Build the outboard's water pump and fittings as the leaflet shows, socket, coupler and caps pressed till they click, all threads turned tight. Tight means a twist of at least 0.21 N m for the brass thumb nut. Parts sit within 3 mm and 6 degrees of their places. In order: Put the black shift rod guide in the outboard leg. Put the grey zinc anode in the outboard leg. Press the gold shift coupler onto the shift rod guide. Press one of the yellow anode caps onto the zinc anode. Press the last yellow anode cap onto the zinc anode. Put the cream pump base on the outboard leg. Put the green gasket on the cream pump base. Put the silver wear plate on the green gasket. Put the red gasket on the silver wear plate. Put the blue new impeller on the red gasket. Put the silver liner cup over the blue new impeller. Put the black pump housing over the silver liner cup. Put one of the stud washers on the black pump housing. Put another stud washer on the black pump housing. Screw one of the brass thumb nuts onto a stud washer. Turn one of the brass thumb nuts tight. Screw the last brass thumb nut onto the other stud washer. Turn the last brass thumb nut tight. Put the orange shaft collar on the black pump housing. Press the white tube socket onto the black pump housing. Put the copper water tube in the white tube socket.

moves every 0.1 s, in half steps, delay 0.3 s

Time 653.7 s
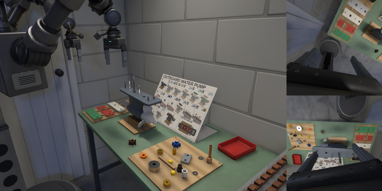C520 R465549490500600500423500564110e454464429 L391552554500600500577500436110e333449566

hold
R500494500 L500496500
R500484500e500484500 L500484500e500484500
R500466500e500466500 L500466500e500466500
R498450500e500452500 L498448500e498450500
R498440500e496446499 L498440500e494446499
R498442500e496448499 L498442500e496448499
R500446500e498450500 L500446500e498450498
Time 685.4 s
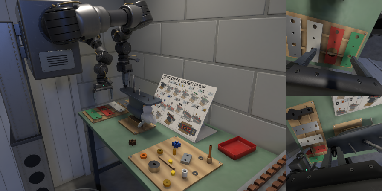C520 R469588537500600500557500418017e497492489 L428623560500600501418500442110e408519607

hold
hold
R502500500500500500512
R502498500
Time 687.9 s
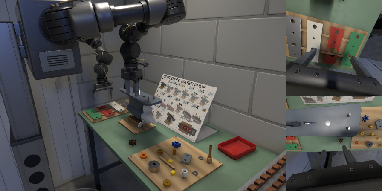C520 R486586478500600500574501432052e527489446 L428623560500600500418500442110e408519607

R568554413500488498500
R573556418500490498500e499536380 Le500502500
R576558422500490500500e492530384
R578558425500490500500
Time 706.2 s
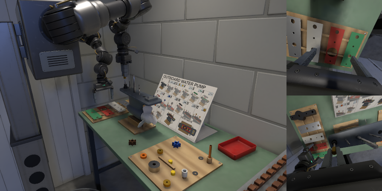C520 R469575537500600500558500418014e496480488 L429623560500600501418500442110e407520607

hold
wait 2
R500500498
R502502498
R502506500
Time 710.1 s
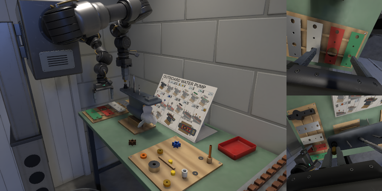C520 R469580537500600500558500418015e496484488 L428623561500600500418500442110e407520607

R500486500
R502468498500496500500
R503446493500490500500
R510428478500484500500
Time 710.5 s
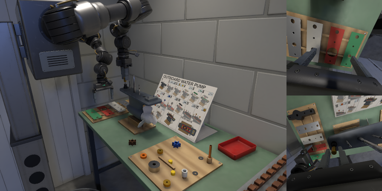C520 R469580537500600500558500418027e496484488 L428623561500600500418500442110e407520607

R520424454500480500500
R531438425500478500500
R542458403498476500500
R548480390498474500500e564472412
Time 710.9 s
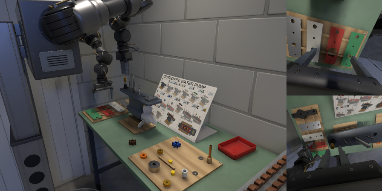C520 R471569534500600500563500423027e497477485 L428623561500600500418500442110e407520607

R551500385498474502500e563482408
R549516386498474502500
R549524386500474500500
R547530388500472500507
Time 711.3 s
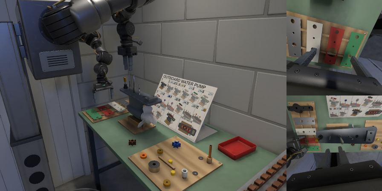C520 R478562517501600500575500434027e507468471 L428623560500600500418500442110e407520607

R548536390500474500500
R548540390498474500500
R548544390498474500500e539528402
R546546392498474500500
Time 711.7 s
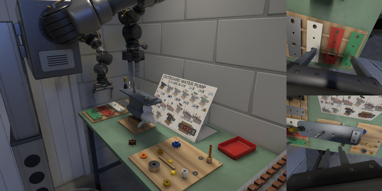C520 R488566496500600500585500448028e519469453 L428623561500600500418500442110e407520607

R544550395500474500500
R545552397500474498500
R545554397500474498500
R545558397500474500500
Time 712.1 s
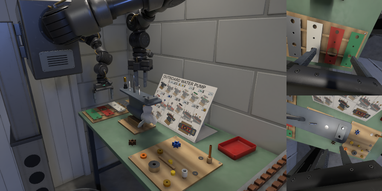C520 R497575475500600500593500463034e527475434 L428623560500600500418500442110e407520607

R543560399500474500500
R543562401500474500500e495566377
R541564401500472498500e485566381
R541566401500472498500e477560380
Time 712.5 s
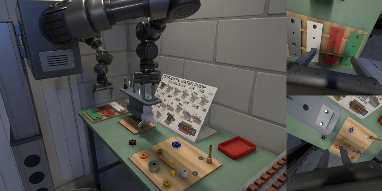C520 R505585456500600500598500480034e531485413 L428623560500600500418500442110e407520607

R542568403500472498500e469562384
R542570405500474500500e463558395 Le500498500
R541576408498474500500
R539576412500474498500
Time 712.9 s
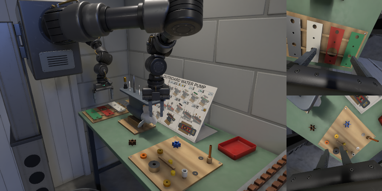C520 R513598438500600500600500497034e529497390 L428623560500600500418500442110e407520607

R538580414500474498500
R534586419500474498500e466544447
R531590425500474500500
R526590441500474500500
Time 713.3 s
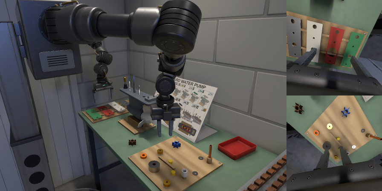C520 R521612421500600500599500514034e522506373 L428623560500600501418500442110e407520607

R517584460502478498500
R509568480502486498500
R503548491
R502526500500498500500
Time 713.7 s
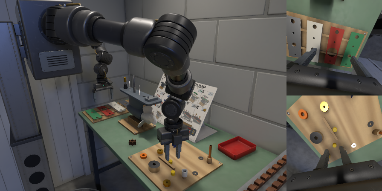C520 R526629408499600500595501530034e517514366 L428623560500600501418500442110e407520607

hold
hold
hold
R498500500
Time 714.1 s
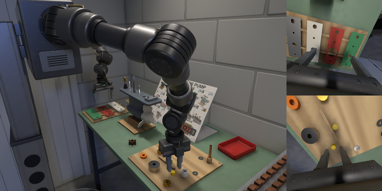C520 R527638406500600500594500535034e518519368 L428623560500600501418500442110e407520607

R496502501
R496504501
R496506501
R496506501
R496508501
R498510500
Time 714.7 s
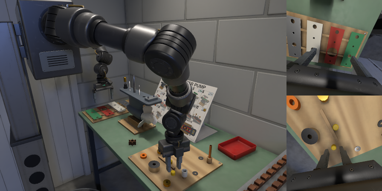C520 R527638406500600500594500535034e518520368 L428623560500600501418500442110e407520607

R500512500
R500512500
R500512500
R500510500
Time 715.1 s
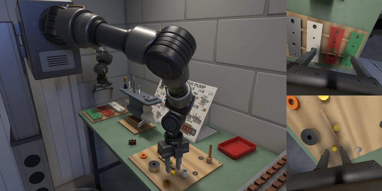C520 R526640406500600500594500535034e518521369 L428623560500600501418500442110e407520607

R500510500
R498510500
R498508500
hold
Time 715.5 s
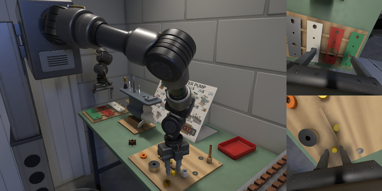C520 R526642406500600500594500535034e518522370 L428623560500600501418500442110e407520607

hold
R500500500500500500475
hold
hold
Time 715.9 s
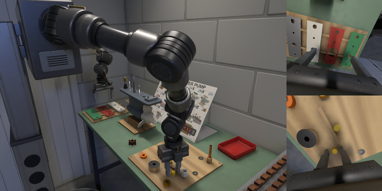C520 R526643406500600500594500535034e518523370 L428623560500600501418500442110e407520607

hold
hold
hold
hold
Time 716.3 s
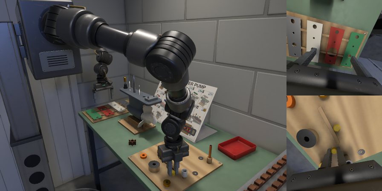C520 R526643406500600500594500535017e518523370 L428623560500600501418500442110e407520607

hold
R500490500
R500478502500502500500
R498458513500510500500
R494442525500518500500
R490426548500526500500e509468505
R487418565500532500500e518464519
R486416582500536500500
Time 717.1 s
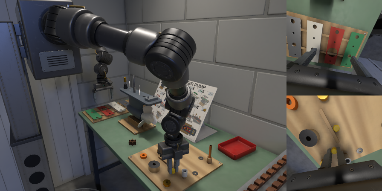C520 R526640407500600500594500533017e518521369 L428623560500600501418500442110e407520607

R485418586500536500500
R484418592500536502500
R482420595500536502500
R481424597498538502500
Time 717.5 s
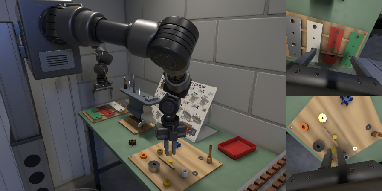C520 R524625417501600500599499514017e520515371 L428623560500600501418500442110e407520607

R481428597498538500500
R483428598500538500500e531464592
R483428600500538500500e527456597
R481432601500538500500e522454602 Le500500500
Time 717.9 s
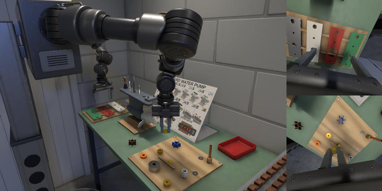C520 R521610435500600500600500490017e526510382 L428623560500600501418500442110e408520607

R479434601500536502500e515442607
R480438603500536502500e507438610
R482440605500538500500e501442609
R480450603500536500500e493446609
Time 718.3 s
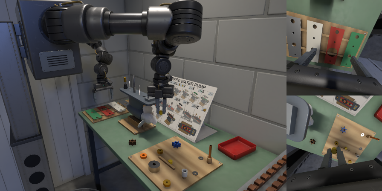C520 R517595456501600500593499463017e532500405 L428623560500600501418500442110e408520607

R483460597500532500500e489454597
R486480580500526500500e488474581
R490500559500520500500
R494516534500512500500
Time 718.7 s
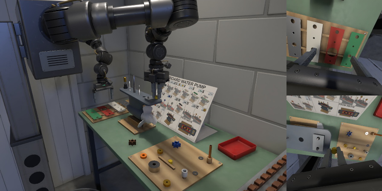C520 R514585473500600500583500445017e532491421 L428623561500600501418500442110e408520607

R498520514502508500500
R500516502
hold
hold
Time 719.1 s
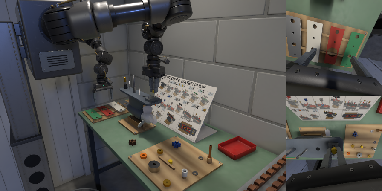C520 R511584485500600499575499433017e530489434 L428623561500600500418500442110e408520607

hold
hold
R498502500
R498506498
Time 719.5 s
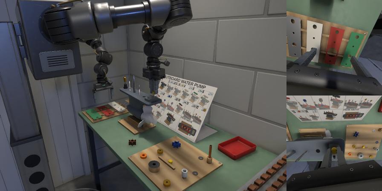C520 R512586486500600500573500432017e530491434 L428623560500600501418500442110e408520607

R498508498
R498510498
R500510500
R500510500
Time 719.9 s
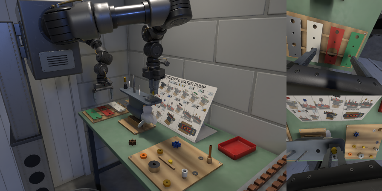C520 R511586486500600500573500432017e530491434 L428623560500600501418500442110e407520607

R500510502
R500510500
R500510500
R500510500
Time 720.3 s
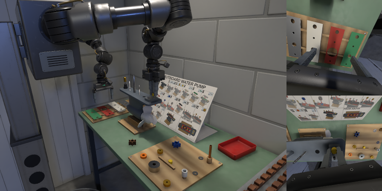C520 R511588486500600500573500432017e530492434 L428623560500600501418500442110e407520607

R500514500
R500518500498500502500
R500520500
R500524500
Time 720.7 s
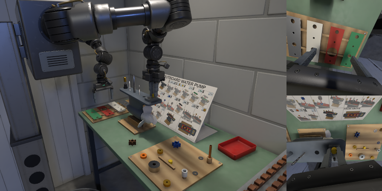C520 R511589486501600500573500432017e530494435 L428623560500600501418500442110e407520607

R502502502500500500500
hold
R500498502
hold
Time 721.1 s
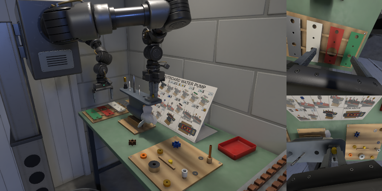C520 R511590486500600500573499432017e530494435 L428623560500600501418500442110e408520607

hold
hold
R500498500
hold
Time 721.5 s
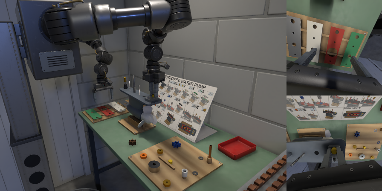C520 R511590486500600499573499432017e530494435 L428623560500600501418500442110e407520607

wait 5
R500498500500500500512 L509498505
R500496500 L521496513500500500464
R500488500 L543496525
R500478498 L561500536
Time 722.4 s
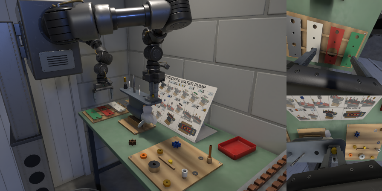C520 R511590486500600500573500432017e530494435 L428623560500600501418500442110e407520607

R501458494 L579512545500498500500
R503444483500502500500 L582528549
R509452462500504500500 L564550538e523524482
R516476438500506502500 L541562523e521534480
